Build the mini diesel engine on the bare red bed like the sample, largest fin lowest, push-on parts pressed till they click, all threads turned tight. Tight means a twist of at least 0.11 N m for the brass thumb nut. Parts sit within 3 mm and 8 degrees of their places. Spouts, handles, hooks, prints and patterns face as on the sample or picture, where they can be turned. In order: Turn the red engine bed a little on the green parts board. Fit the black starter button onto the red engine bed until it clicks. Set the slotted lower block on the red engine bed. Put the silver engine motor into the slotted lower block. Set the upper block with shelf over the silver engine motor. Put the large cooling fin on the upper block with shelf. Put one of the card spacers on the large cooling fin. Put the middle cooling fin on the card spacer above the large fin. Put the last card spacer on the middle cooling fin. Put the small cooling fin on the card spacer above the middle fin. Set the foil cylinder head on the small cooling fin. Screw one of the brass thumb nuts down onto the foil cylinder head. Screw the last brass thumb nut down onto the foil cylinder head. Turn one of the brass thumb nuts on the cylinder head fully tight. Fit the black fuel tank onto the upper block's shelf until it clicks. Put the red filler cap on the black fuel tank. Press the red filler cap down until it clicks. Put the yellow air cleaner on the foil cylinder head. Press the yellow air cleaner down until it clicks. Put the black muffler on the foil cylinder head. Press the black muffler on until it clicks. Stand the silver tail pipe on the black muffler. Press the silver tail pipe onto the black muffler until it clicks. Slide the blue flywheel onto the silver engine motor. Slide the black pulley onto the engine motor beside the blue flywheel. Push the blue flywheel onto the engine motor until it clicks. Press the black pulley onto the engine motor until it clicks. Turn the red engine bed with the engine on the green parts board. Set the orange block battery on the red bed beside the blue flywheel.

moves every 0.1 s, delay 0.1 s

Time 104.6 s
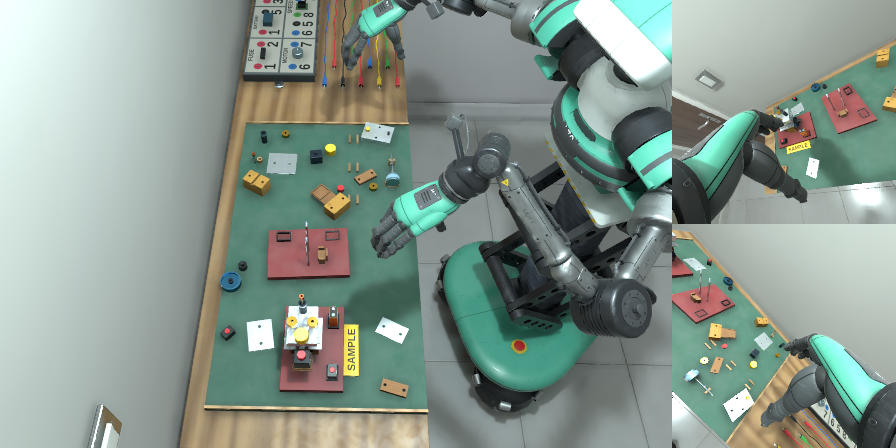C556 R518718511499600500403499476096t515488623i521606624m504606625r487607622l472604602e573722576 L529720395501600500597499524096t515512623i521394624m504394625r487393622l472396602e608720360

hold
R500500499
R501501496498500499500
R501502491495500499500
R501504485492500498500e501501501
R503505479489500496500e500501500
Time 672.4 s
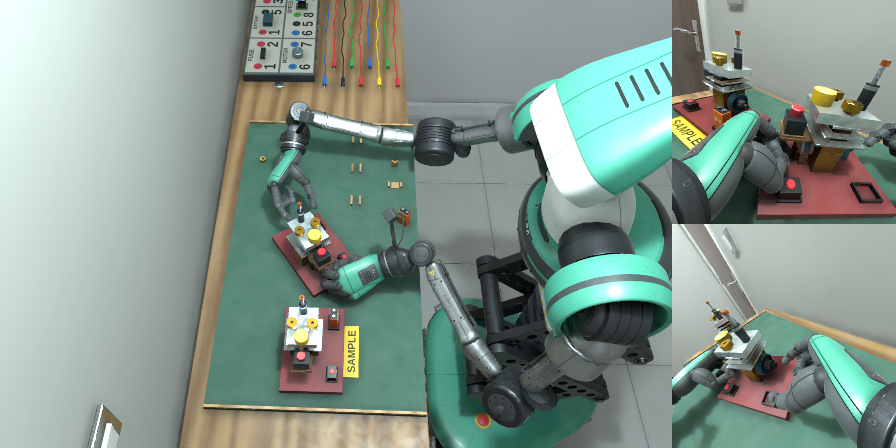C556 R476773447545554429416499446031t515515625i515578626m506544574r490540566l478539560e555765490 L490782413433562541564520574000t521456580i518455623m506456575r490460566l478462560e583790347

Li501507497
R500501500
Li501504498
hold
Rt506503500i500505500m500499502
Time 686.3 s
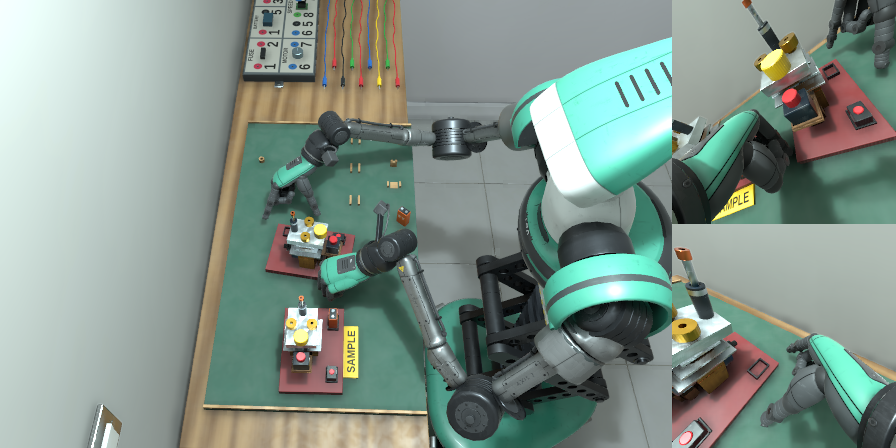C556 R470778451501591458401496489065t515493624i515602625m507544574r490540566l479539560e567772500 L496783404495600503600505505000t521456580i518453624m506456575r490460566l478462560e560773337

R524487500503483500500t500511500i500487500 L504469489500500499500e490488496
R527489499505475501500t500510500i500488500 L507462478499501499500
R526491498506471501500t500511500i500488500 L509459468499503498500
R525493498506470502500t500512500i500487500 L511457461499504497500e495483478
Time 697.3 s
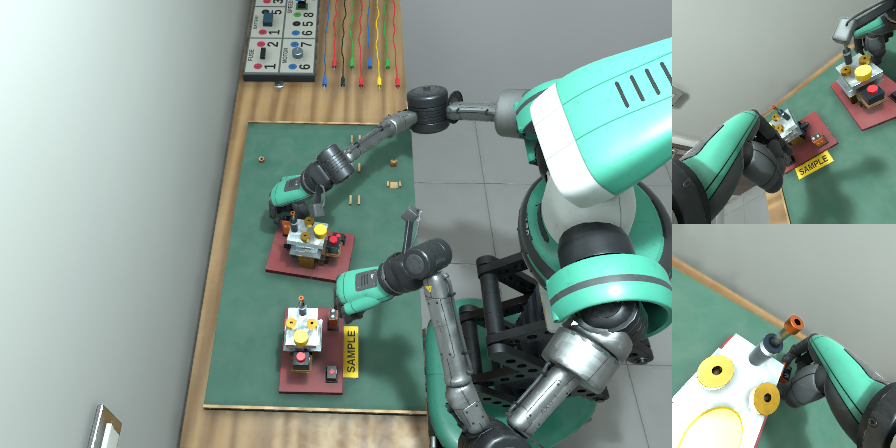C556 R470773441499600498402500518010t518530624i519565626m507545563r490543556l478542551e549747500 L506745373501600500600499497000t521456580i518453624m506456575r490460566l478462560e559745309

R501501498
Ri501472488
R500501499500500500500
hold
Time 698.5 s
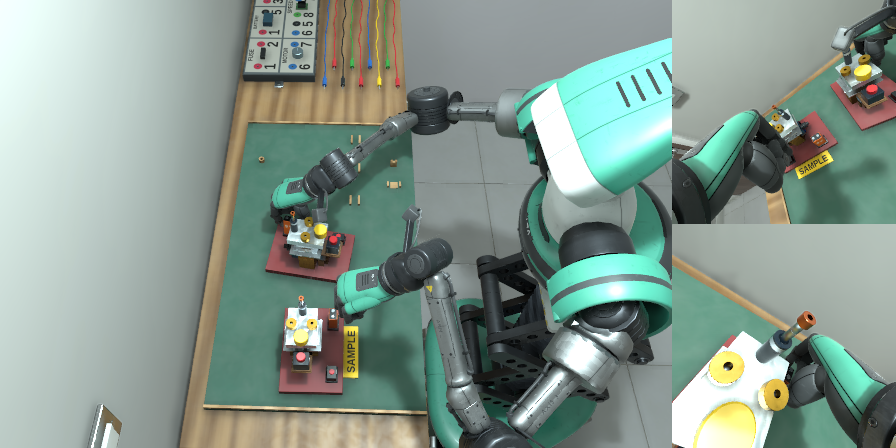C556 R470774440498600499402498519010t517530624i515564625m507545563r490543556l478542551e550747500 L506745373501600500600499497000t521456580i518453624m506456575r490460566l478462560e559745309

Rt502526491i505473489
hold
hold
hold
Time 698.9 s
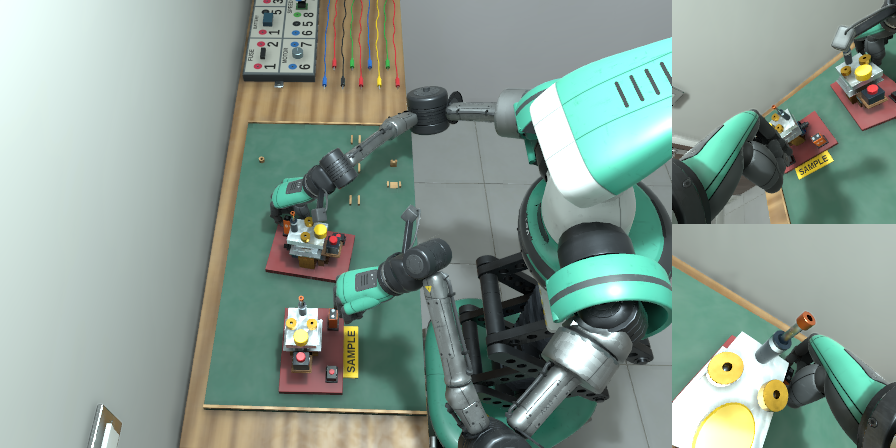C556 R470774440498600499402498518011t517529624i515564625m507545563r490543556l478542551e549747500 L506745373501600500600499497000t521456580i518453624m506456575r490460566l478462560e559745309

Rt501527490
R500501500500500499500
R499501501
hold
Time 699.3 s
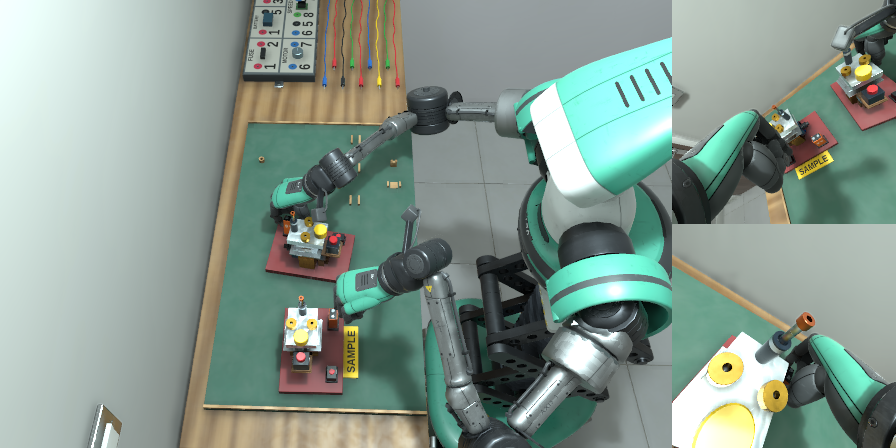C556 R470774440499600499402499518010t516529624i515564625m507545563r490543556l478542551e549747499 L506745373501600500600499497000t521456580i518453624m506456575r490460566l478462560e559745309

R498500501
hold
R499500501
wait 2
R499501501
R499502501
R499503502500501500500
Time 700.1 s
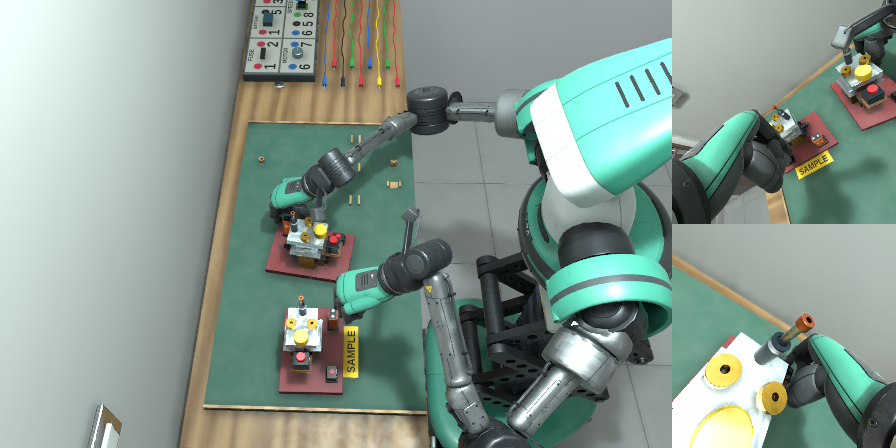C556 R470774440499600499402499518011t516529624i515564625m507545563r490543556l478542551e549747499 L506745373501600500600499497000t521456580i518453624m506456575r490460566l478462560e559745309

R499504502
R499505502t501527490
R499505501
R499505501500500499500
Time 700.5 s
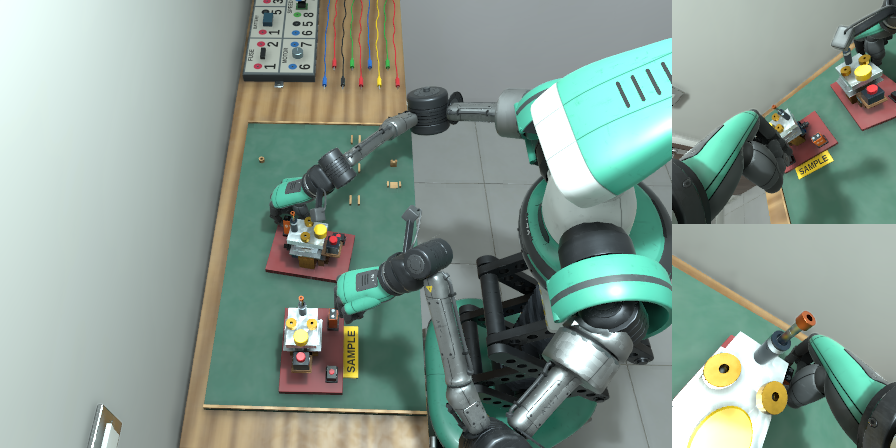C556 R470775441499600499402499519011t516529624i515564625m507545563r490543556l478542551e550748499 L506745373501600500600499497000t521456580i518453624m506456575r490460566l478462560e559745309

R500506502
hold
hold
hold
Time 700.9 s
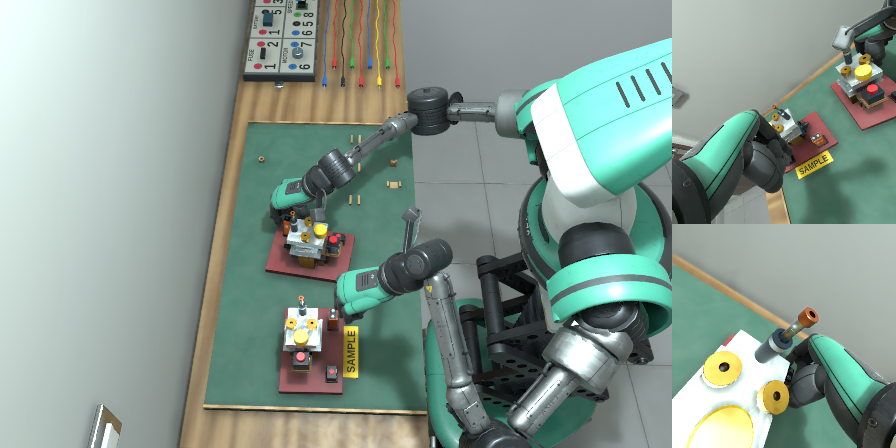C556 R470775441499600498402500519011t516529624i516564625m507545563r490543556l478542551e550748500 L506745373501600500600499497000t521456580i518453624m506456575r490460566l478462560e559745309

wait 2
R500505501
R500506501
R500507500500501499500
R501507500
R501508500
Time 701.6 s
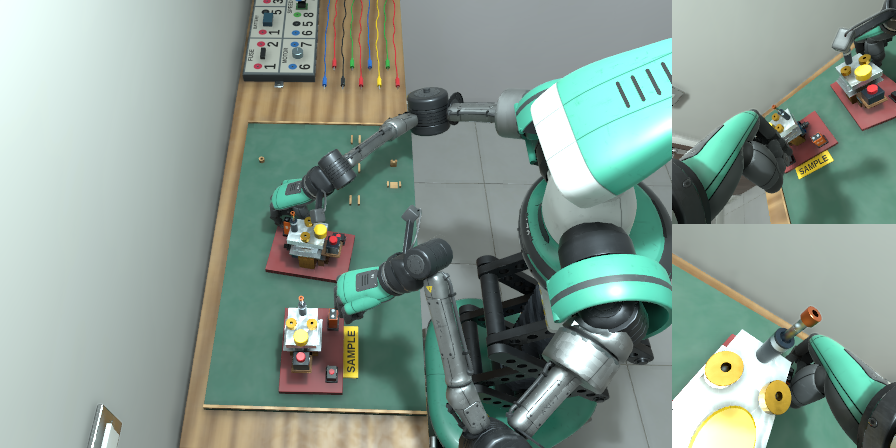C556 R470776440499600498402500519010t515529624i515564625m507545563r490543556l478542551e550748499 L506745373501600500600499497000t521456580i518453624m506456575r490460566l478462560e559745309

R501508500500501499500
hold
hold
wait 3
R501509501
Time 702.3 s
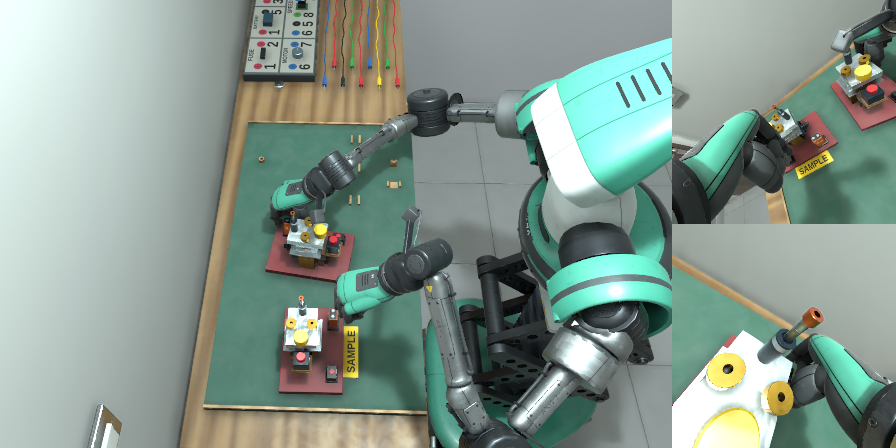C556 R470776440499600498402499520010t515529624i515564625m507545563r490543556l478542551e550748499 L506745373501600500600499497000t521456580i518453624m506456575r490460566l478462560e559745309

R501510501
R501511501
R501512501
R501513502501500498500
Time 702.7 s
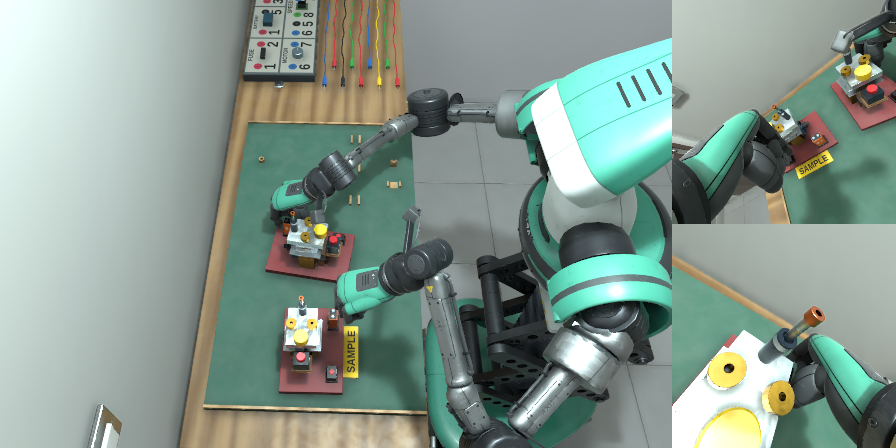C556 R470776440499600498402499520010t515529624i515564625m507545563r490543556l478542551e550748499 L506745373501600500600499497000t521456580i518453624m506456575r490460566l478462560e559745309

R501513502
hold
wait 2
R501505501
R501501500500500499500
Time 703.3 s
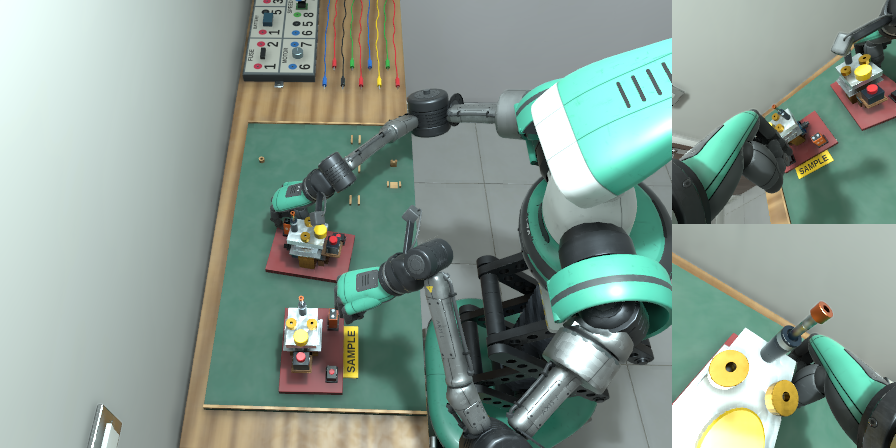C556 R470777440499600498402499520010t515529624i516564625m507545563r490543556l478542551e550749499 L506745373501600500600499497000t521456580i518453624m506456575r490460566l478462560e559745309

R500501500
R501501500
hold
hold
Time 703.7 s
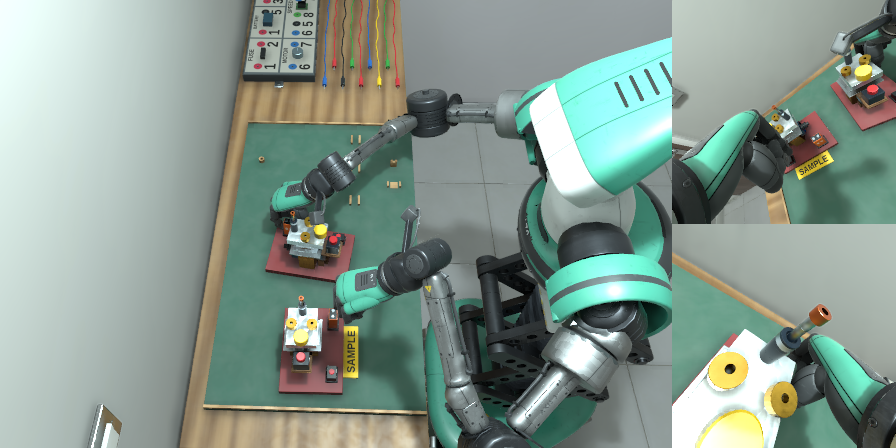C556 R470777440499600498402500520011t515529624i515564625m507545563r490543556l478542551e550749499 L506745373501600500600499497000t521456580i518453624m506456575r490460566l478462560e559745309

Rt502520493i503479492
Rt501507498i501493498
Rt500499500i500501500
Rt500499500
Rt500498500i500501500
R500500500t500498500i500501500
Rt500494500i500505500m500500502r500499501l500499501
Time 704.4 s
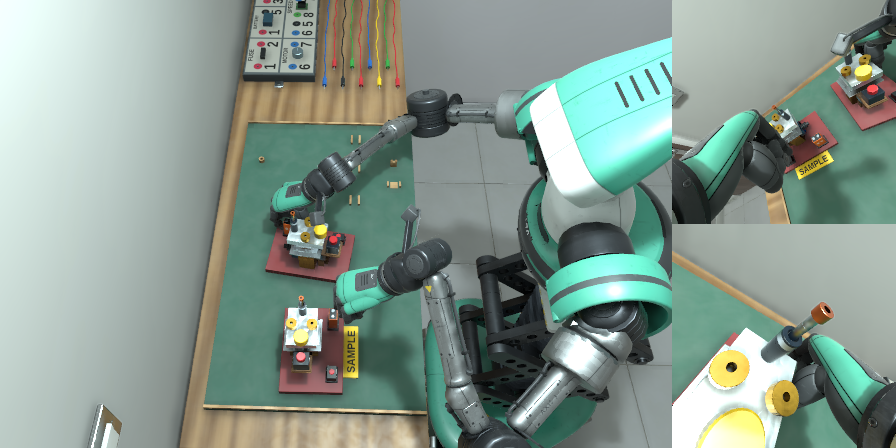C556 R470777440500600498402500520014t515527624i515567625m507545563r490543556l478542551e550749499 L506745373501600500600499497000t521456580i518453624m506456575r490460566l478462560e559745309

Ri500506500m500499505r500499502l500500503
Ri500504500m500500506r500498506l500499503
Ri500501500m499500506r500499504l501498506
Rm499500506
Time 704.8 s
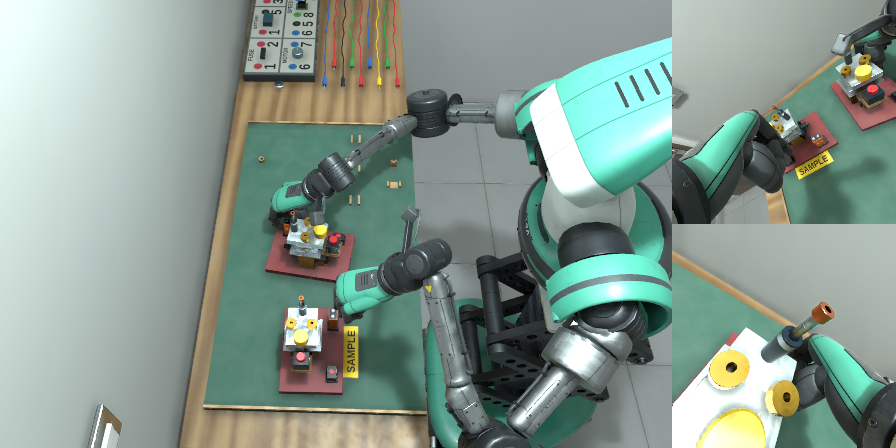C556 R470777440500600498402500520022t514522624i515572625m507544568r490541560l478541554e550749499 L506745373501600500600499497000t521456580i518453624m506456575r490460566l478462560e559745309

Rr500498503l500500503
Rr500498503l500500502
Rm500500502r500499503
hold
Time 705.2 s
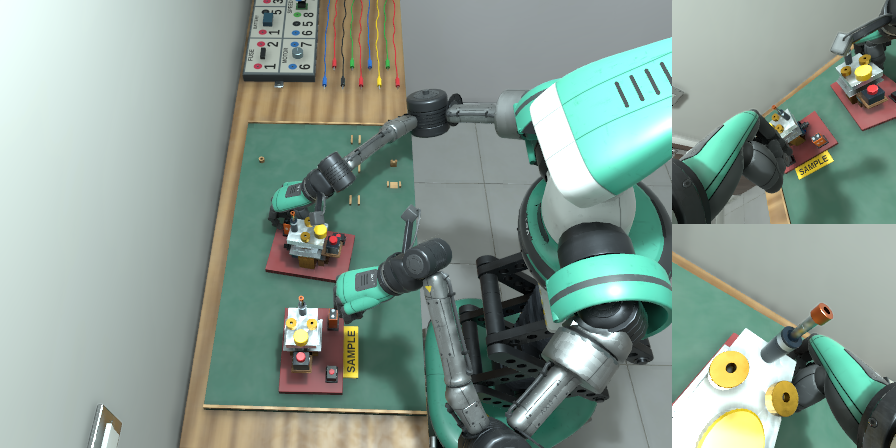C556 R470777440500600498402500520022t514521624i515572625m506544573r490539564l478539559e550749499 L506745373501600500600499497000t521456580i518453624m506456575r490460566l478462560e559745309

R500500500m500500502r500501501l501500501
Rr500501501
R500499500t501497500i500503500r500501501
R500491500r500500501
R500481500
R500472502t500499500
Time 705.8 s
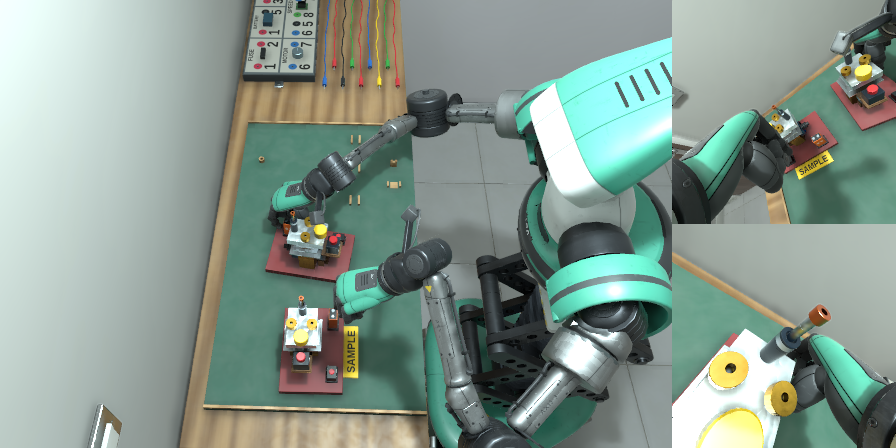C556 R470775440500600498402500520026t515519624i515575625m506544575r490540566l479539560e549747499 L506745373501600500600499497000t521456580i518453624m506456575r490460566l478462560e559745309

R500468507m500500499
R500471521500496500500
R500478536501492500500e511488527
R501485547501490500500
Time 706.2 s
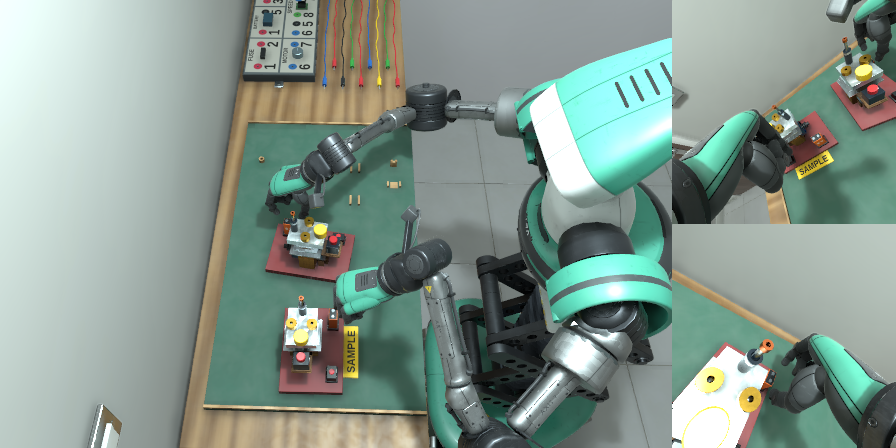C556 R470763445500600498401500517026t515518624i515575625m506544574r490540566l479539560e550743504 L506745373501600500600499497000t521456580i518453624m506456575r490460566l478462560e559745309

R502489549501490500500
R502494539501492500500
R501497526
R500498512
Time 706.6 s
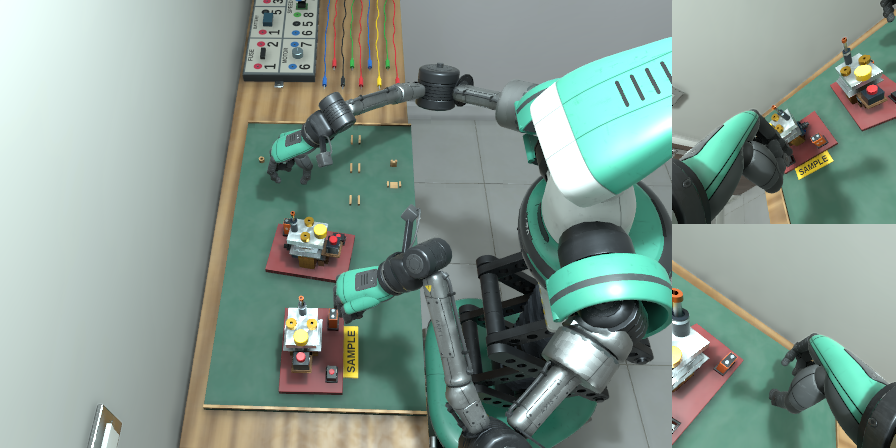C556 R470759463499600500400499504026t515518624i515575625m506544574r490540566l479539560e557741514 L506745373501600500600499497000t521456580i518453624m506456575r490460566l478462560e559745309

hold
R500499501500500500500
hold
R500500500
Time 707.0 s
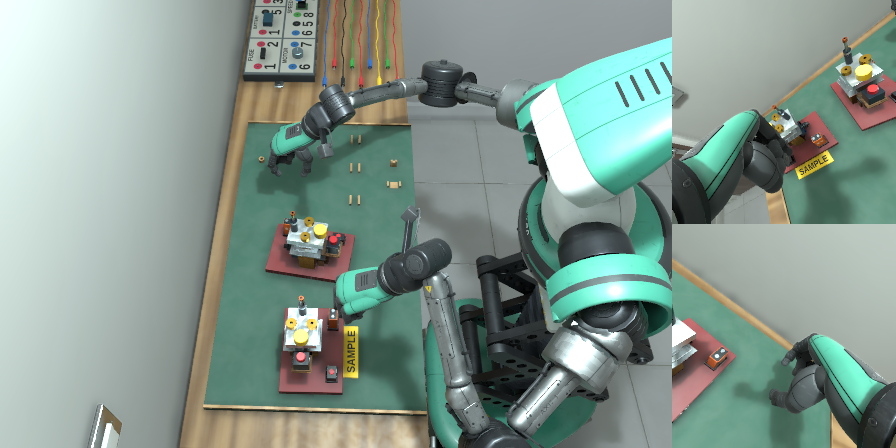C556 R470759465499600500400499504026t515518624i515575625m506544574r490540566l479539560e557741515 L506745373501600500600499497000t521456580i518453624m506456575r490460566l478462560e559745309

Lt500500508i499491503m500500504
Lt498508529i500472505m499495522
Lt496532542i501454502m499478541
Lt495551534i504457500m500446544l501499500
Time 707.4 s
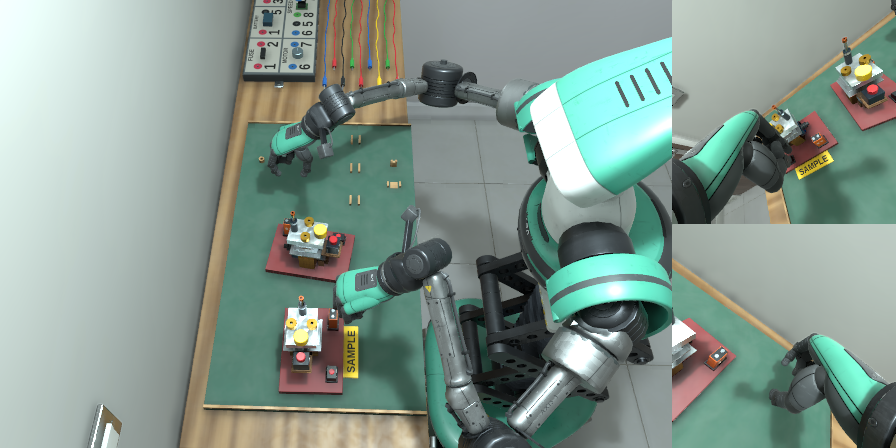C556 R470759465499600500400500504026t515518624i515575625m506544574r490540566l479539560e557741515 L506745373501600500600499497000t520459599i517436628m506455589r490460566l478462560e559745309

Lt496546515i506467495m501444527
Lt498528500i505482496m502463508
Lt499511498m501483500
hold
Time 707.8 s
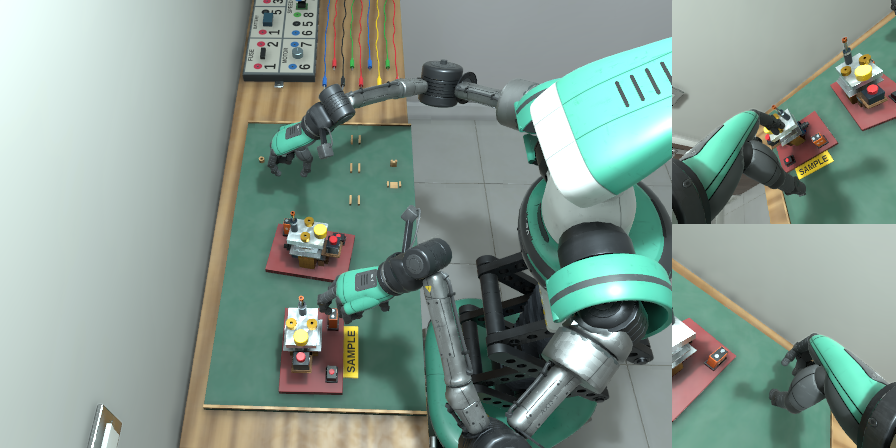C556 R470759465499600500400499504026t515518624i515575625m506544574r490540566l479539560e557741515 L506745373501600500600499497096t515509624i523395624m506398625r490460566l479461560e559745309

hold
hold
hold
hold
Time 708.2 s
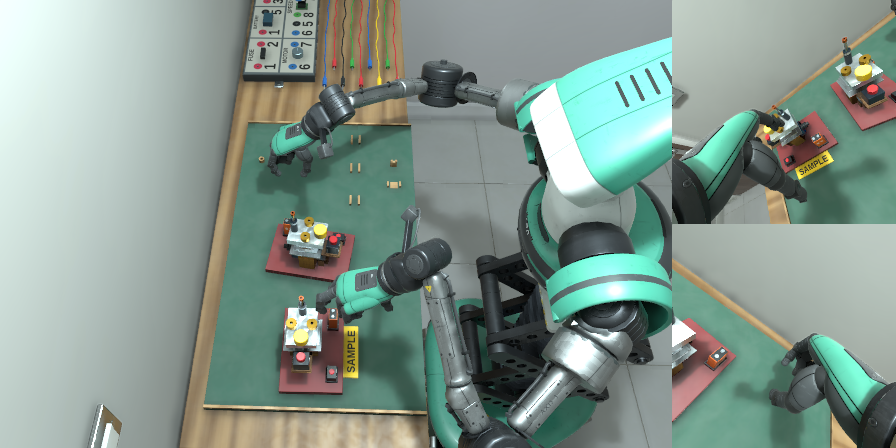C556 R470759465499600500400499504026t515518624i515575625m506544574r490540566l479539560e557741515 L506745373501600500600499497096t515512623i523395624m507393626r490460566l479461560e559745309

hold
hold
hold
hold
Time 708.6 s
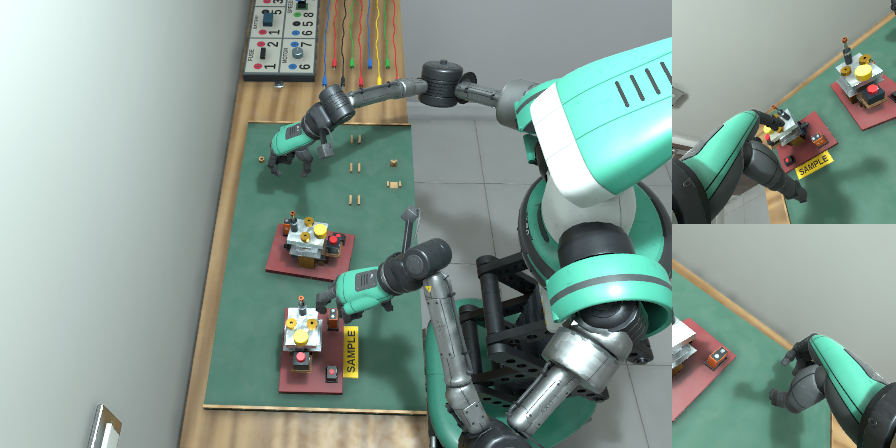C556 R470759465499600500400499504026t515518624i515575625m506544574r490540566l479539560e557741515 L506745373501600500600499497096t515512623i523395624m507393626r490460566l479461560e559745309

hold
hold
hold
hold
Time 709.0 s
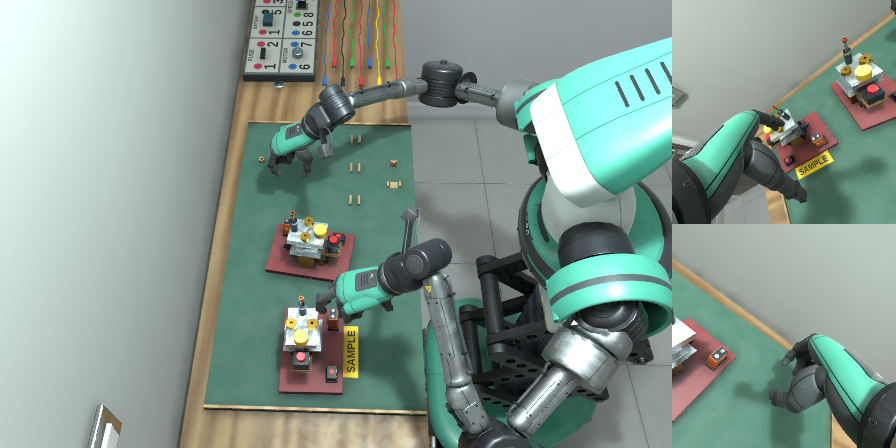C556 R470759465499600500400499504026t515518624i515575625m506544574r490540566l479539560e557741515 L506745373501600500600499497096t515512623i523395624m507393626r490460566l479461560e559745309

done
